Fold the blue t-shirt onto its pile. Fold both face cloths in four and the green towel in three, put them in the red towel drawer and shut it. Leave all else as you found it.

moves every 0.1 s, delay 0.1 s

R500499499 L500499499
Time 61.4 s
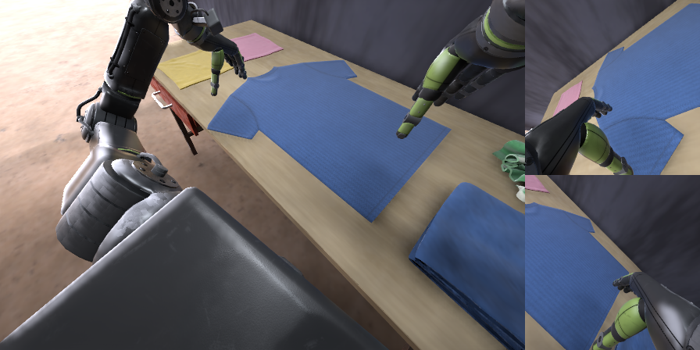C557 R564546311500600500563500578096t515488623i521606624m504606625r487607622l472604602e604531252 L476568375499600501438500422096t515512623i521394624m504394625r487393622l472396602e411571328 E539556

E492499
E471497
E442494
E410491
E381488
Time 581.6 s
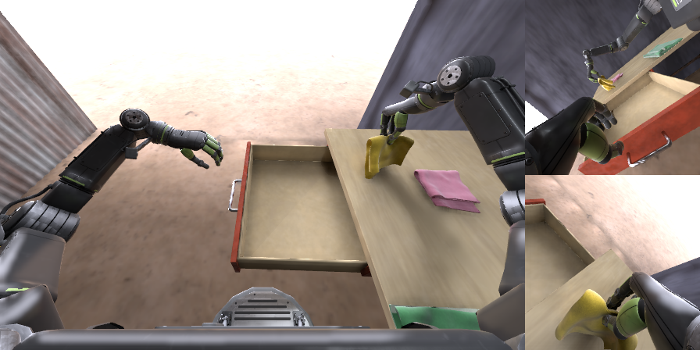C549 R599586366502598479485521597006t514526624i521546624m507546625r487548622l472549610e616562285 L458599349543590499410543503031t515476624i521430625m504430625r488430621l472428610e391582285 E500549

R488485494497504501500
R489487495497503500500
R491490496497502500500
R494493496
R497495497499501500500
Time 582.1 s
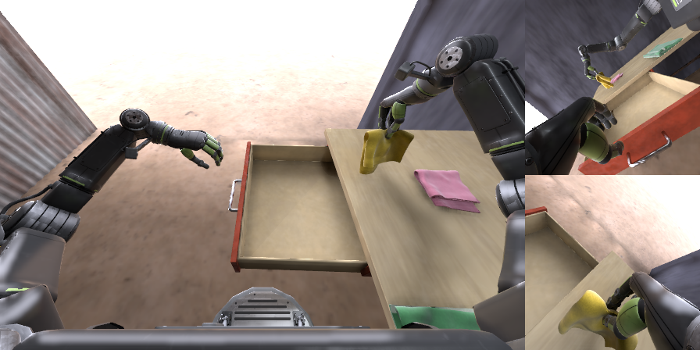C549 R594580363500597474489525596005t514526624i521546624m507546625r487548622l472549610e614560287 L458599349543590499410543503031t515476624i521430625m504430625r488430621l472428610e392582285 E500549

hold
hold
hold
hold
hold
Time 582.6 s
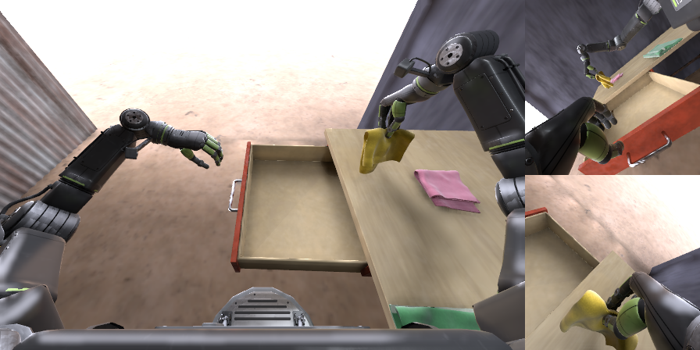C549 R593580363500597474490526596005t513526624i521546624m507546625r487548622l472549610e614560288 L458599349543590499410543503031t515476624i521430625m504430625r488430621l472428610e391582285 E500549

hold
hold
hold
hold
hold
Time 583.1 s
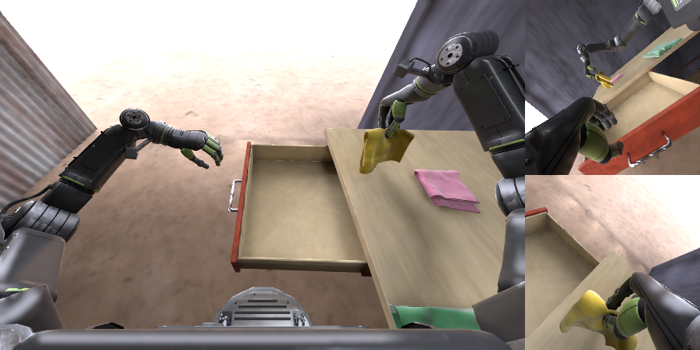C549 R593580363500597474490526596005t513526624i521546624m507546625r487548622l472549610e614560288 L458599349543590499410543503031t515476624i521430625m504430625r488430621l472428610e391582285 E500549

hold
hold
hold
hold
hold
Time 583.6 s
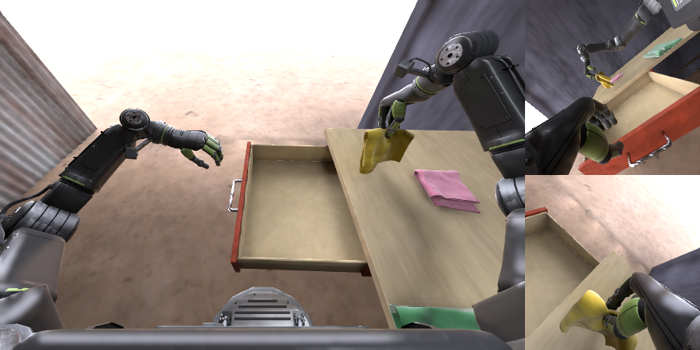C549 R593580363500597474490526596005t513526624i521546624m507546625r487548622l472549610e614560288 L458599349543590499410543503031t515476624i521430625m504430625r488430621l472428610e391582285 E500549

hold
hold
hold
hold
R497499497
R493499495500501500500
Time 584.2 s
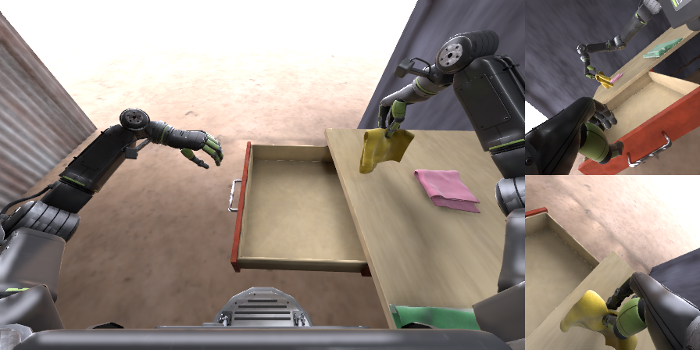C549 R593580363500597474490526596005t513526624i521546624m507546625r487548622l472549610e614560287 L458599349543590499410543503031t515476624i521430625m504430625r488430621l472428610e391582285 E500549

R489499492499501500500
R486498489498501500500e502497498
R482498486498501500500e502498498
R480498485498502500500
R479499485497502500500
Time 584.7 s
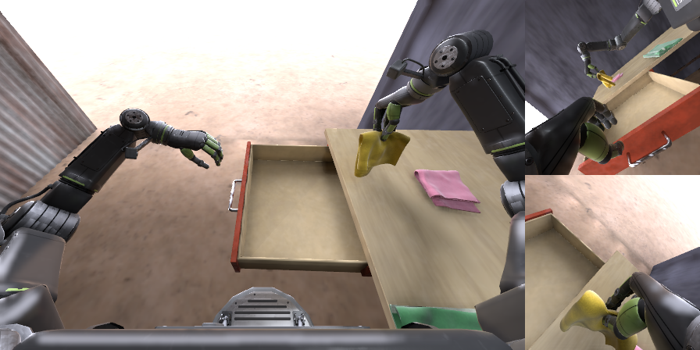C549 R585579357499596471492528596005t513526624i521546624m507546625r487548622l472549610e615560286 L458599349543590499410543503031t515476624i521430625m504430625r488430621l472428610e391582285 E500549

R479499485497502499500
R479499484497502499500
R479499484497501500500
R479499484497501500500
R479499484497502500500e498495503
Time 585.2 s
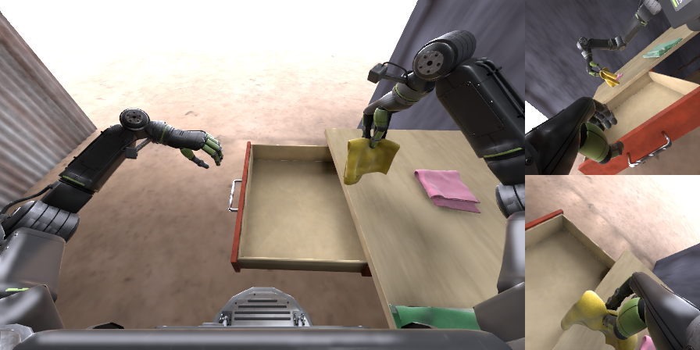C549 R573580349499594467495533594005t513526624i521546624m507546625r487548622l472549610e614561287 L458599349543590499410543503031t515476624i521430625m504430625r488430621l472428610e392582285 E500549

R479499485497502500500e500492501
R480499485498502499500e500491501
R481503484497501499500e499491502
R482506484496501500500e498497502
R484508484495501500500e498497503
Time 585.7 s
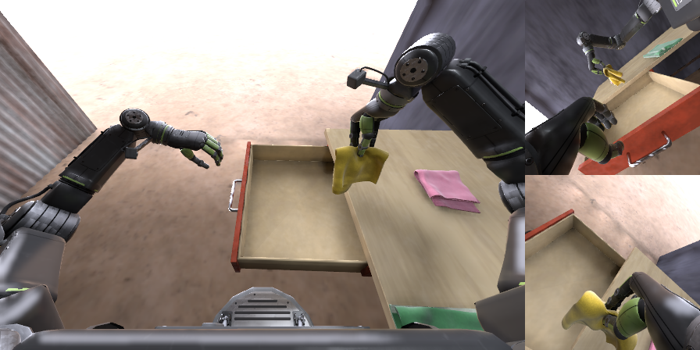C549 R564581341499593463498537593005t513526624i521546624m507546624r487547622l472549610e614557288 L458600349543590499410543503031t515476624i521430625m504430625r488430621l472428610e392582285 E500549

R484511484494501500500e500495501
R486513484494501500500
R486511484494501500500
R486514484493501500500
R486514484494500500500m498492496e497501503
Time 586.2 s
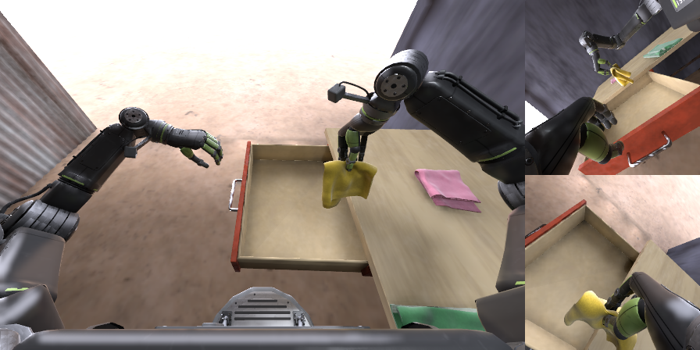C549 R554588332499588452501548588005t513525624i521546624m507546624r487547622l472549610e612557290 L458599349543590499410543503031t515476624i521430625m504430625r488430621l472428610e392582285 E500549

R486514484494500500500e497497503
R487513484494501500500e497500503
R487515485494501500500e496504504
R489516486494501500500e494507505
R492518488494500500500
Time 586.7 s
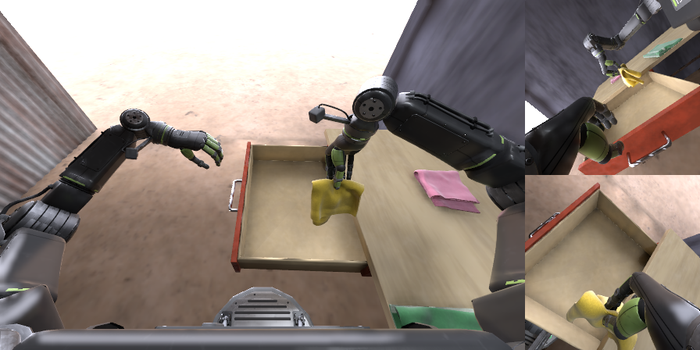C549 R548596324498583444501556583005t513525624i521546624m507546624r487547622l472549610e611559291 L458600349543590499410543503031t515476624i521430625m504430625r488430621l472428610e392582285 E500549

R495520489494500500500
R497522491495500500500
R499523493495500500500
R500524494495500500500
R501524496495500500500
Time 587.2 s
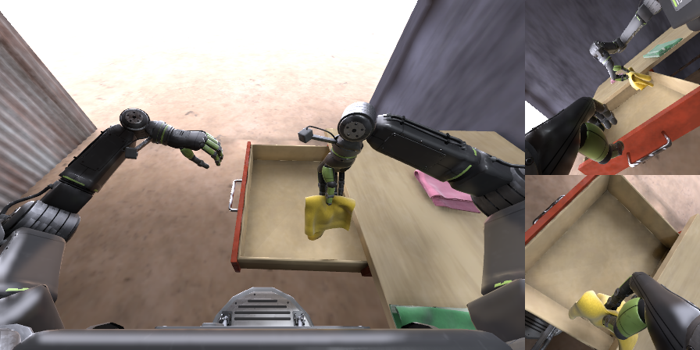C549 R545608319498576435501565576005t513525624i521545624m507546624r487547622l472549610e610565291 L458599349543590499410543503031t515476624i521430625m504430625r488430621l472428610e392582285 E500549

R501522500496500500500
R501520505497500500500
R501518510498500500500
R502517515
R502515518
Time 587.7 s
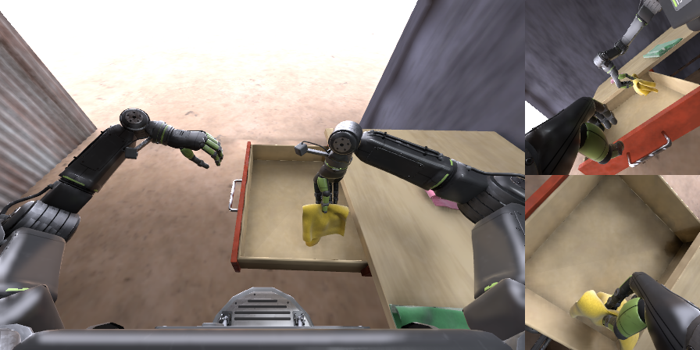C549 R546620322498572431501569572005t513525624i521545624m507546624r487547622l472549610e607570292 L458599349543590499410543503031t515476624i521430625m504430625r488430621l472428610e392582285 E500549

R502515519
R502514519502500500500
R502513519503500500500
R502512520504500500500
R502511521505500500500
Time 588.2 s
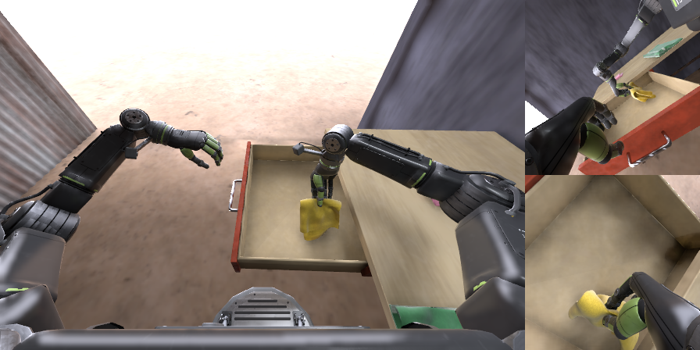C549 R547629334498574433501567574005t513525624i521545624m507546624r487547622l472549610e602573295 L458599349543590499410543503031t515476624i521430625m504430625r488430621l472428610e392582285 E500549

R502511521505500500500
R502511521505500500500
R502511521505500500500
R503510521505500500500
R502510521505500500500
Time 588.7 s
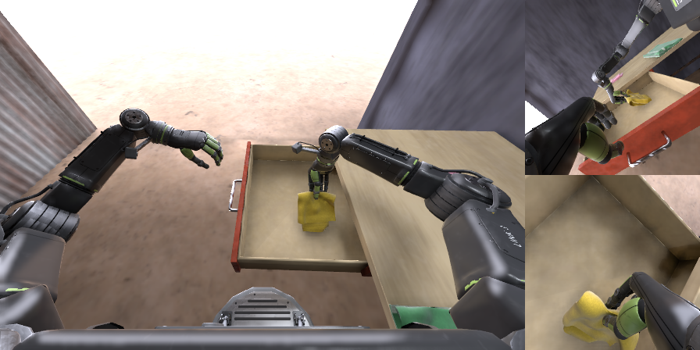C549 R548635345498579439501561579005t513526624i521546624m507546625r487547622l472549610e598575298 L458599349543590499410543503031t515476624i521430625m504430625r488430621l472428610e392582285 E500549

R502509522505501500500
R502508522506500500500
R503507522506500499500
R502506522506500499500
R502506523507500500500
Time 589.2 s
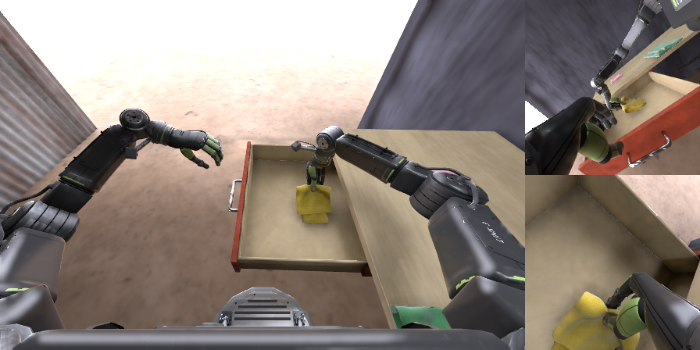C549 R550641358499585447502553585005t513526624i521546624m507546625r487547622l472549610e592577301 L458599348543590499410543503031t515476624i521430625m504430625r488430621l472428610e392582285 E500549

R503506523507500500500
R503507522506500500500
R502506522506500500500
R501504523506500500500
R502503523506500500500
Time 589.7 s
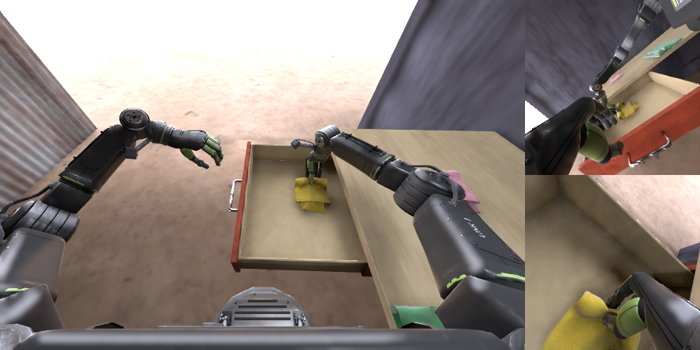C549 R551645372499590456502544590005t513527624i521547624m508547625r487548622l472549610e584578304 L458599348543590499410543503031t515476624i521430625m504430625r488430621l472428610e392582285 E500549

R502502523506500500500
R501501521506500500500
R501500518505500500500
R501500513504500499500
R501500508
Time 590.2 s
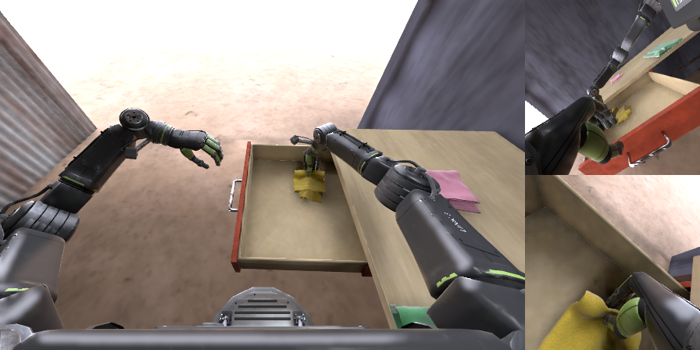C549 R552646383499593464502536593005t513527624i521547625m508547626r487548622l472549610e576578307 L458599348543590499410543503031t515476624i521430625m504430625r488430621l472428610e392582285 E500549

R501500503
hold
hold
R501499499
hold
R500499499t505531489i498486493m497492495r500502500l500502500
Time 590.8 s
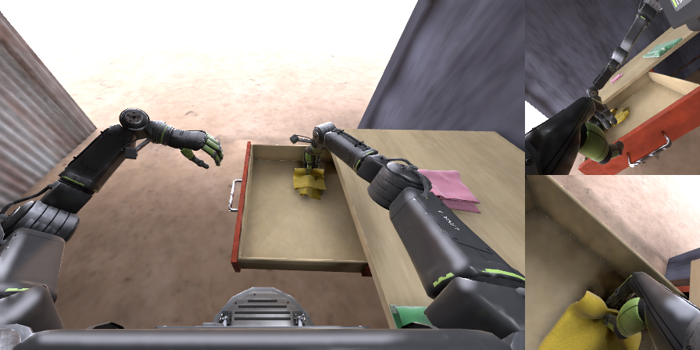C549 R552647385500594466502534594005t513527624i521547625m508547626r487548622l472549610e574578308 L458599348543590499410543503031t515476624i521430625m504430625r488430621l472428610e392582285 E500549

Rt503517495i499502499m497505498r500507500l498511501
Rt502499500i500520502m497521500r500521500l499522501
Rt502491501i500522501m500524500r500522501l500523500
Rt502488501i500518499m500520499r501515499l502514499
Rt501490501i500512499m500510500r501509499l502507499
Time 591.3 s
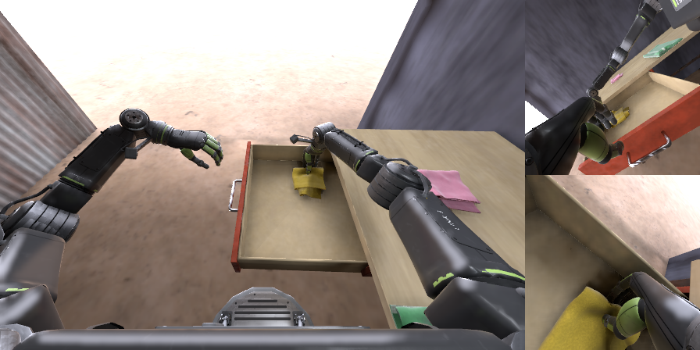C549 R552647385500594466502534594034t515522624i521570626m504572625r487571623l472573610e574578308 L458599348543590499410543503031t515476624i521430625m504430625r488430621l472428610e392582285 E500549

Rt500497500i500505499m500503500r501504499l501503499
Ri500501500m500499500
Rt500501500m500499500
Rt500501500
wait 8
R501499499
hold
hold
hold
R501495500502500501500
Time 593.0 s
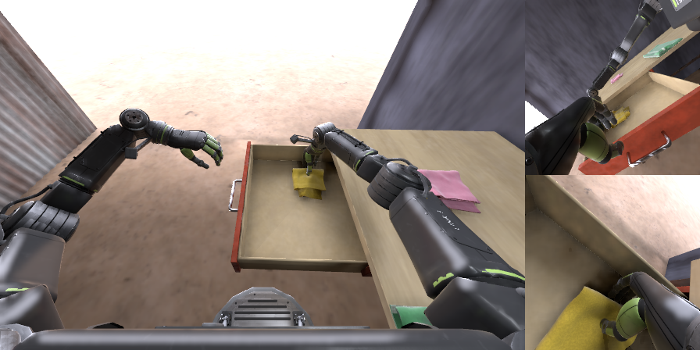C549 R552647385500594466502534594040t515519624i521574625m504574625r488575622l473576609e574578308 L458599348543590499410543503031t515476624i521430625m504430625r488430621l472428610e392582285 E500549

R501490502503501501500
R501485503503501500500
R499481503504500500500
R499477501506500500500e516490498
R499473498508500500500
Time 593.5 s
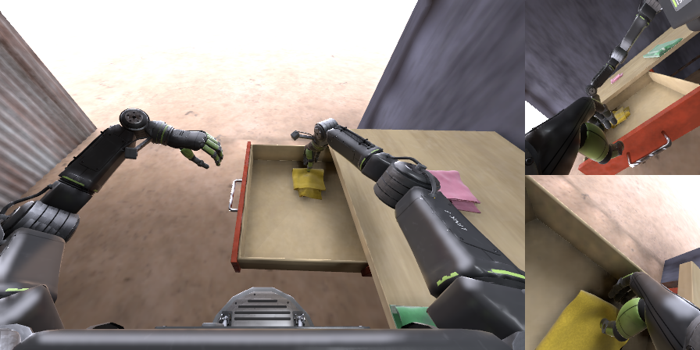C549 R551640387499596472502528596040t515519624i521574625m504574625r488575622l473576609e580575307 L458599348543590499410543503031t515476624i521430625m504430625r488430621l472428610e392582285 E500549

R498472494509500500500
R497473490509500500500
R497476485509500500500
R497480481508500500500
R497485477507500500500
